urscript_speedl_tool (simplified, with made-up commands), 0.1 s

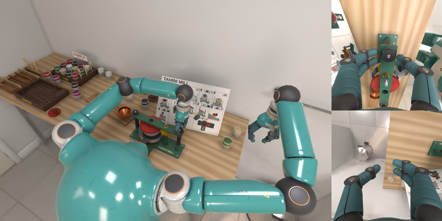R 407 614 452, 0 100 0, -95 0 31, 27, tips 0 -23 146, 12 21 146, -12 22 147. L 94 726 590, 1 100 0, -44 0 -90, 42, tips 0 31 145, 12 -29 147, -12 -29 146. Base. Camera 926, 2 71 70, 100 -3 0

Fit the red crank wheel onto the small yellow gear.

right: speedl(in_tool([0.000, 0.000, 0.000, 0.00, 0.00, 0.00]), a=5)
right: rq_move(200)
right: set_thumb([0.000, 0.000, 0.000])
right: set_index([0.000, 0.000, 0.000])
right: set_middle([0.000, 0.000, 0.000])
left: speedl(in_tool([-0.135, 0.012, -0.089, -0.07, -0.01, -0.45]), a=5)
left: rq_move(167)
left: set_thumb([0.000, 0.000, 0.000])
left: set_index([0.000, 0.000, 0.000])
left: set_middle([0.000, 0.000, 0.000])
set_base([0.000, 0.000, 0.00])
